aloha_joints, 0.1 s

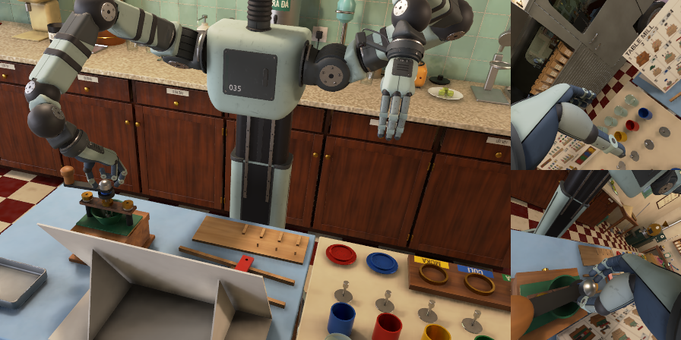R joints 124 19 -7 81 -44 -67 -107, 464 -248 203, -1 1 -100, -59 80 1, 35, tips 13 15 104, 20 63 105, 6 62 105, -8 34 52. L joints 171 61 45 111 78 -17 -46, 438 341 445, 0 0 -100, -100 0 0, 81, tips 13 10 103, 18 -89 104, 3 -89 105, -11 -90 102. Torso joints 815. Base. Camera 1241 282 776, -84 -19 -51, -25 97 6
[2.988, 1.059, 0.788, 1.932, 1.368, -0.296, -0.810, 1.00, 0.013, 0.010, 0.103, 0.018, -0.089, 0.104, 0.003, -0.089, 0.105, -0.011, -0.090, 0.102, 2.171, 0.330, -0.122, 1.411, -0.775, -1.171, -1.871, 0.43, 0.013, 0.015, 0.104, 0.020, 0.063, 0.105, 0.006, 0.062, 0.105, -0.008, 0.034, 0.052, 0.815, 0.000, 0.000, 0.000]

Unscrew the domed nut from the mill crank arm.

[2.987, 1.058, 0.788, 1.931, 1.367, -0.296, -0.810, 1.00, 0.013, 0.010, 0.103, 0.018, -0.089, 0.104, 0.003, -0.089, 0.105, -0.011, -0.090, 0.102, 2.288, 0.409, -0.157, 1.608, -0.661, -0.876, -1.664, 0.41, 0.013, 0.016, 0.104, 0.020, 0.062, 0.105, 0.006, 0.062, 0.105, -0.008, 0.033, 0.054, 0.815, 0.000, 0.000, 0.000]
